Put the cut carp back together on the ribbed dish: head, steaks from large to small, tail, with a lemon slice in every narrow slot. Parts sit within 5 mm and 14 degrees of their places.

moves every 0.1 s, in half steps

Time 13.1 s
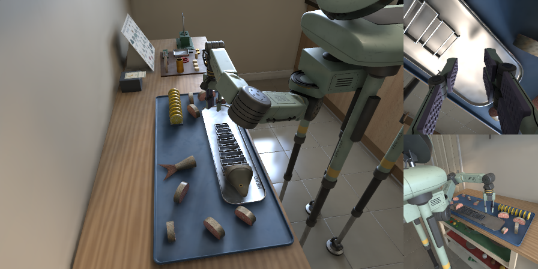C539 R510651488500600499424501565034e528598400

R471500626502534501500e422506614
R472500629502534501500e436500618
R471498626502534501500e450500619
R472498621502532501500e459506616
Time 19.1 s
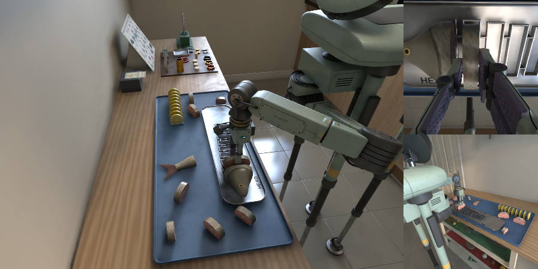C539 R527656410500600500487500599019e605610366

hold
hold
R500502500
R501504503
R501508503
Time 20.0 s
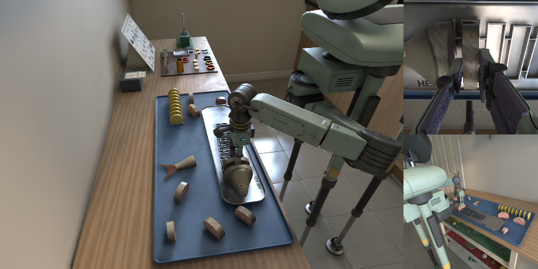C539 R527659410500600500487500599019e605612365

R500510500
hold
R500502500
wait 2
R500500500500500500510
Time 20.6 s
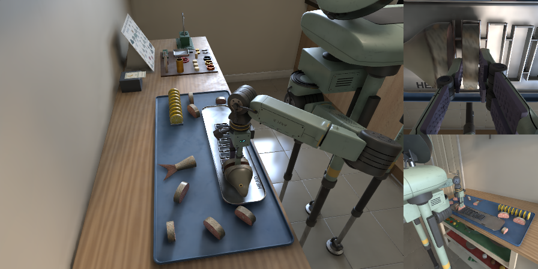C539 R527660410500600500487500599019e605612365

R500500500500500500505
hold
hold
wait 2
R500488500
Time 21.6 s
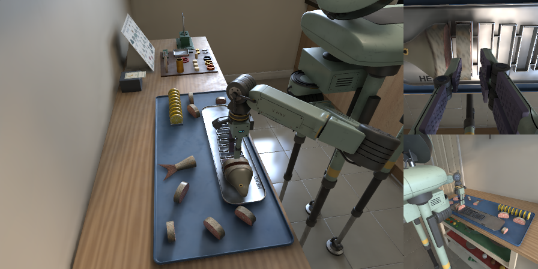C539 R526651413500600500491500600024e602608366

R464482581500528500510
R453496603500536500500
R447500613500540500500
R448502614503540499500
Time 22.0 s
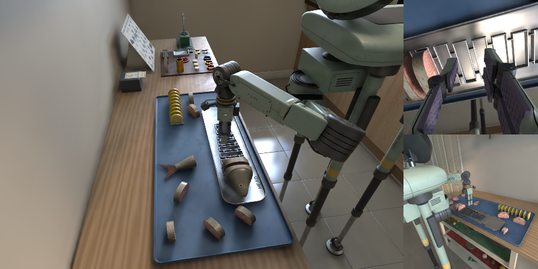C539 R516650434500600499516501599034e580602368

R449502617503540499500
R449500617502540501500
R448500618501540503500
R446500617502540501500e377496570
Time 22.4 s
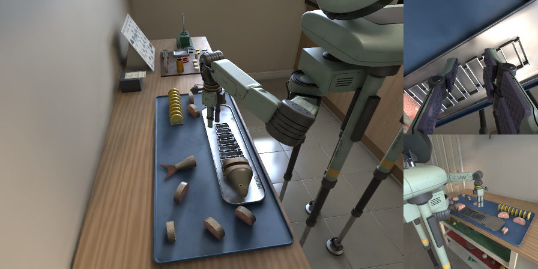C539 R506650458500600500543500590034e554598379

R448500614502540501500
R447502616502540501500
R447502616502540501500
R446500617502540501500
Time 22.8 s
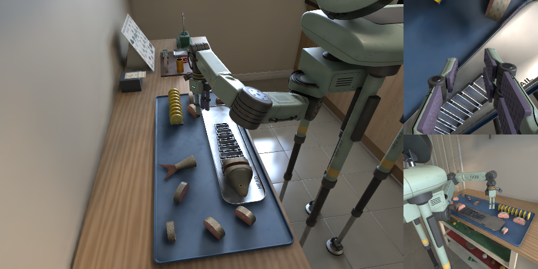C539 R495650482501600500567499574034e531597396

R447500613501540503500
R452502604501538503500
R460502588502530501500
R470502564502522501500
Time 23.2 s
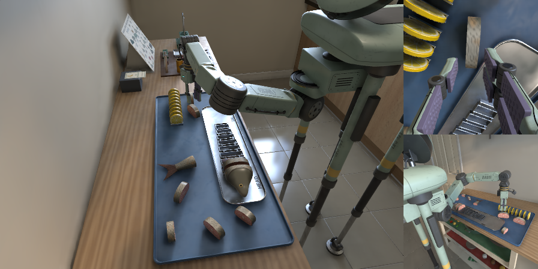C539 R486650503501600500583499556034e517598416

R481502538502514501500
R491500515
hold
hold
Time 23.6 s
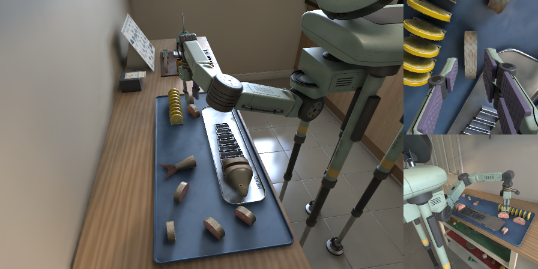C539 R485650506501600500585499552034e515599421

hold
R502510497
R505522491
R508538486
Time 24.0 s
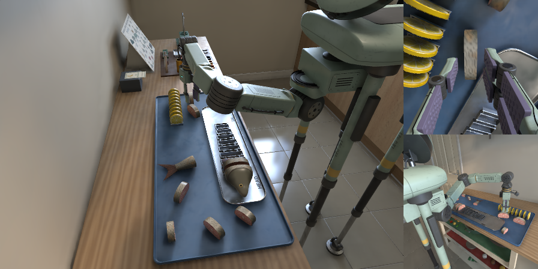C539 R485653505501600500585499552034e515600420

R509548485
R506546490
R505534496500500500481
R501518498
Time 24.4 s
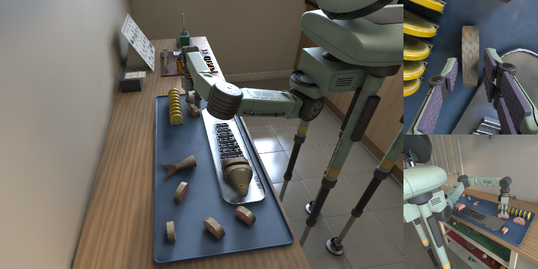C539 R487661503501600500585499552033e515604417

R500508500
hold
hold
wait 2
R500500500502500501495
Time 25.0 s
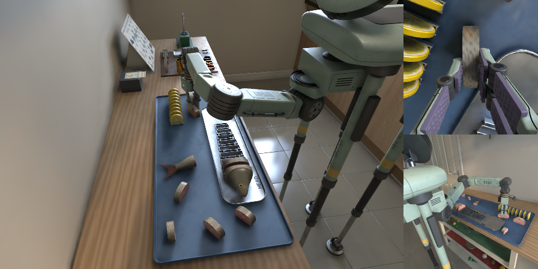C539 R486662503501600500585500552019e515604417

hold
hold
R500488500
R500472500
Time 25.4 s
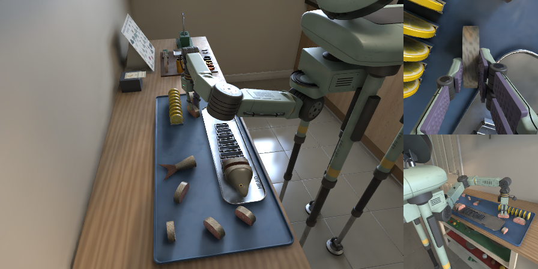C539 R487661503500600501585500552019e515604417

R501446498
R503430492497498501500
R510430476498492499500
R521446454500482500500
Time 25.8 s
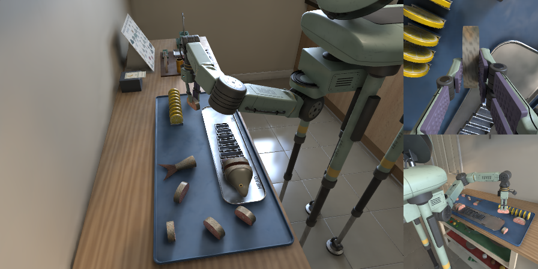C539 R487649501500600500584500554019e517598416

R536470426500470500500e545486431
R546488404500462500500
R550498392499458497500
R553500387499456497500
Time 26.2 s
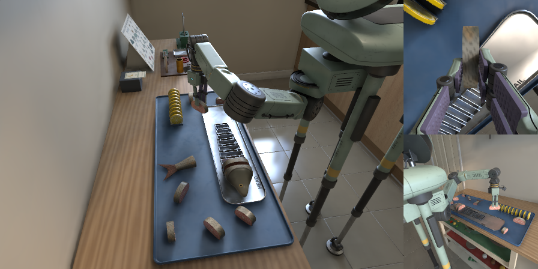C539 R496645483499600501568500573019e529595399

R554500386499454497500
R554502386498454499500
R553502387499456497500
R554500386499456497500
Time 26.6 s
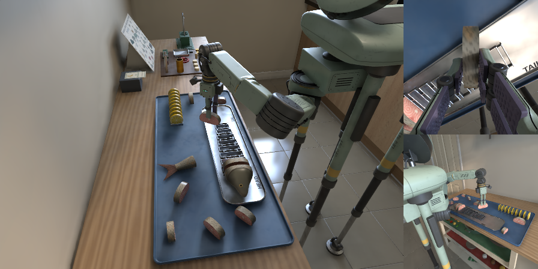C539 R505645463499600500546500589019e551595381

R553500387499456497500
R554500386498454499500
R556500384498454499500
R553500387498456499500
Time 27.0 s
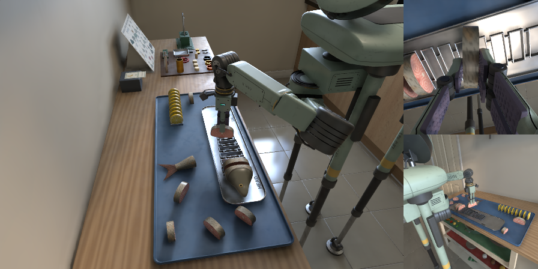C539 R517645440499600500516500599019e577599370

R547506402499460497500
R539514418498466499500e594528485
R525536445500478500500e560534490
R512554472498490499500e530534490
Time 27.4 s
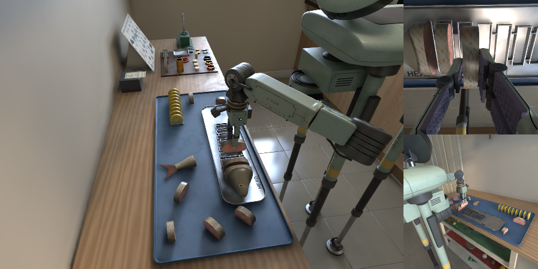C539 R526648420499600500488499599019e597605366

R504552490
R501536498
R500518500
hold
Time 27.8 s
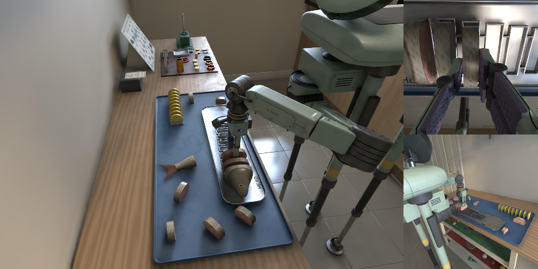C539 R527656419500600500487500599019e598609365

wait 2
R500500500
R500502500
R500506500502500501500
R500510500
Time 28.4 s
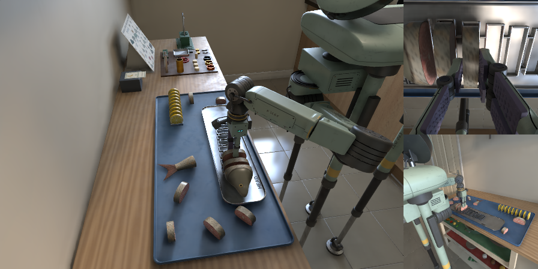C539 R526657419500600500487500599019e598609365

R500510500
R500510500
R500510500
R500510500
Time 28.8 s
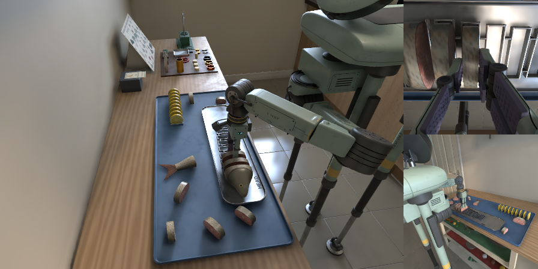C539 R526659419500600500487500599019e598610365

R500508500
hold
hold
hold
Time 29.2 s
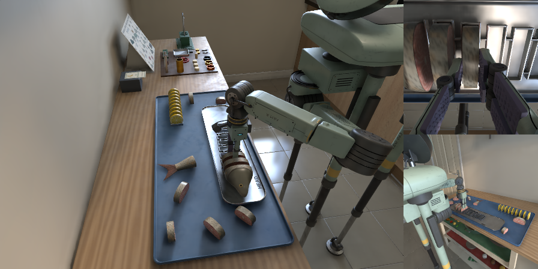C539 R526660419500600500487500599019e598611365

R500500500500500500510
R500500500500500500505
hold
hold
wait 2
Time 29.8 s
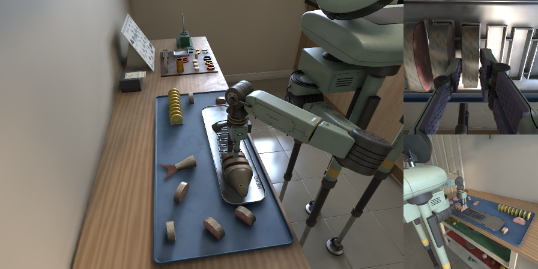C539 R526660419500600500487500599024e598611365

R500486500
R499470502
R496454514498504499500
R487446532498512499500
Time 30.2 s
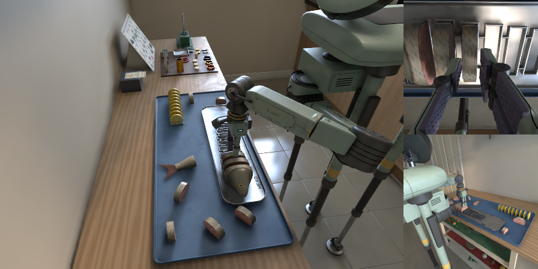C539 R526655420500600500488500599024e597608365

R474462564500524500500
R464484593500536500510
R456498616500544500500
R455500623500546500500
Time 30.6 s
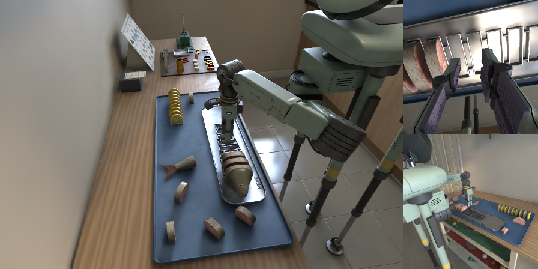C539 R521650434500600499507501600027e577601369

R454500624502548501500
R453500626502548501500
R452502628502548501500
R454502624502548501500e376496583
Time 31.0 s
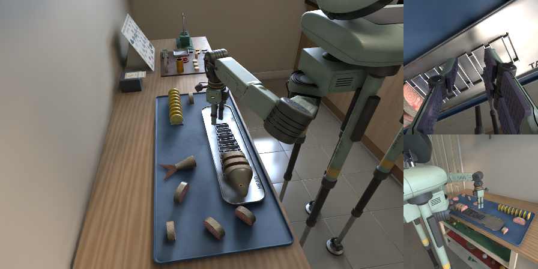C539 R510650463500600499543501590034e549596382

R453500626502548501500e382502592
R453500626502548501500
R452502623502546501500
R452502623502546501500
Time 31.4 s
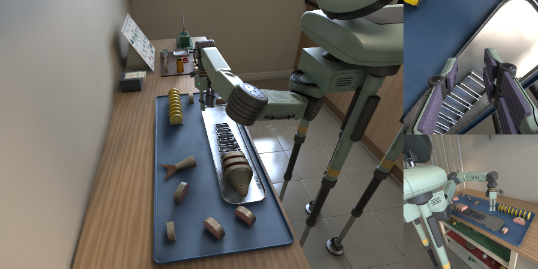C539 R501650488501600499571500571034e527596402

R450502627502548501500
R452502628502550501500
R451502625502548501500
R453502621501546503500
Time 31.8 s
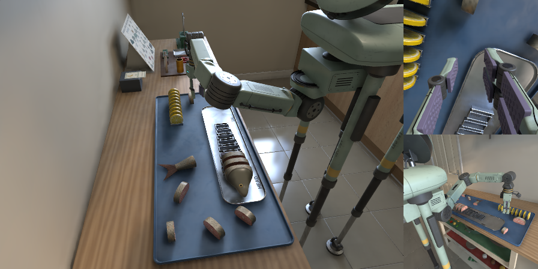C539 R491650514501600499590499543034e513599427

R454502615501544503500
R460502602502540501500
R469502573503528502500
R482502541502516504500
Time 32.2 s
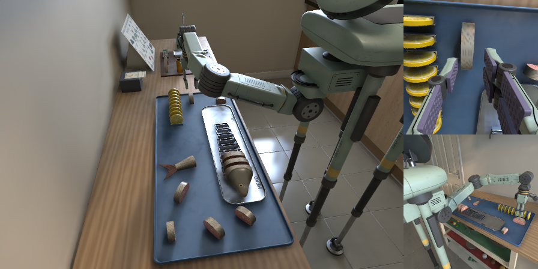C539 R483650535501600499599499517034e508601449

R489502517501508503500
hold
hold
R498500499
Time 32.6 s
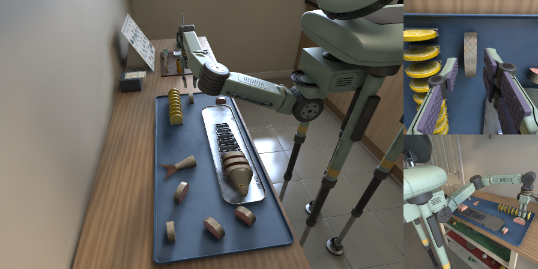C539 R482650537500600499599500513034e508602452

R498502499
R500510496
R502522489
R501538487
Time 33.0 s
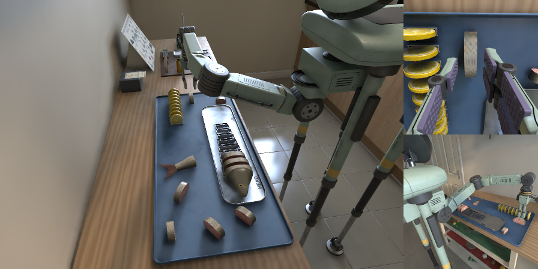C539 R482652536500600500599500513034e507603450

R502552485502498501500
R502546489
R501532494500500500481
R501518498
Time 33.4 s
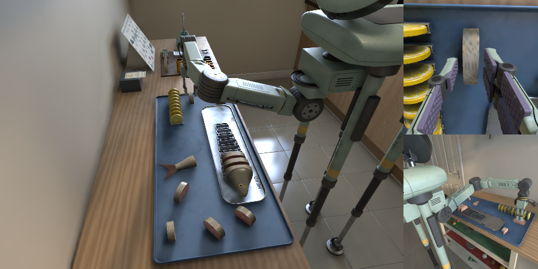C539 R482660534499600500599501514034e506606447

R500510500
hold
hold
hold
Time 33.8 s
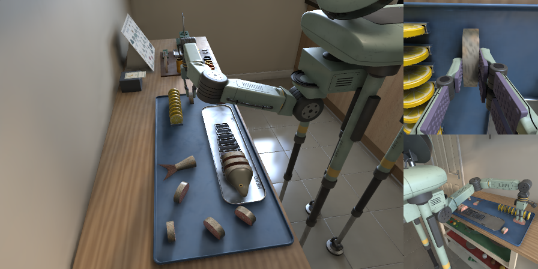C539 R483662534500600500599500514019e506607447

hold
R500500500500500500495
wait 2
R500488500
R500470500
R501442498
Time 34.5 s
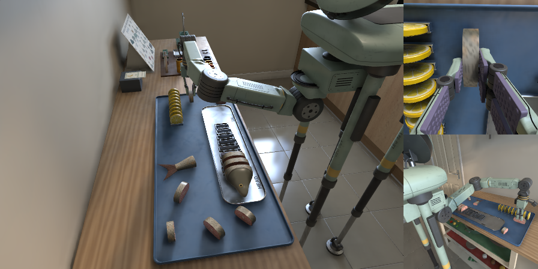C539 R482658534500600500599500514019e507606447

R504426490500496500500
R513434468501486498500
R524452439501474498500
R534476411500462500500
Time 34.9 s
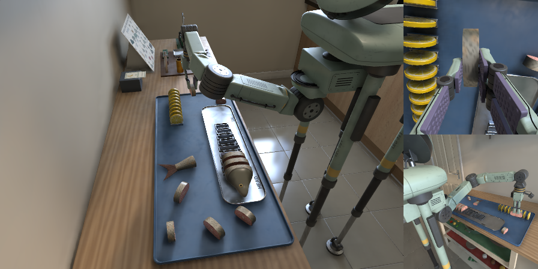C539 R485647528500600501597500523019e509599441

R543492393498454499500e531486390
R548500381499450497500
R551500376499448497500
R551500376499448497500
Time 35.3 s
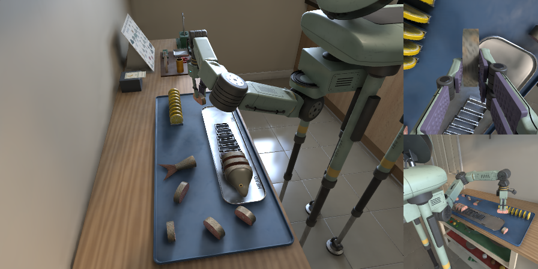C539 R496646502499600501582500558019e518596417

R550500378498448499500
R549502380499448497500
R550502378499448497500
R550500378499450497500
